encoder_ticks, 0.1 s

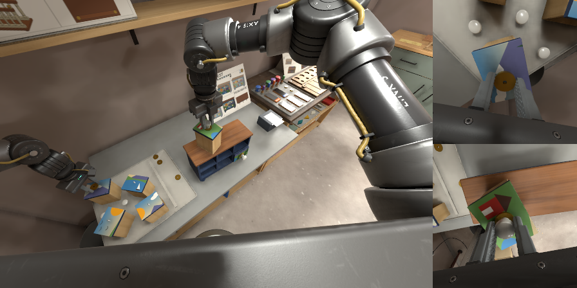R joints 110 -3 -111 82 -71 22 141, 536 -3 371, 0 0 -100, 55 -83 0, 26. L joints 79 70 -109 98 -61 -8 10, 404 519 153, 0 0 -100, -96 29 0, 30. Torso joints 909. Base. Camera 124 -5 795, 59 -5 -81, -8 -100 0
3295,2017,785,2982,1241,2301,3655,26,2946,2847,805,3168,1353,1959,2159,30,909,0,0,2048

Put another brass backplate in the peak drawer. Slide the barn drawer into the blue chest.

3327,2006,727,2995,1307,2335,3322,0,2935,2841,803,3159,1366,1957,2155,0,910,0,0,2048
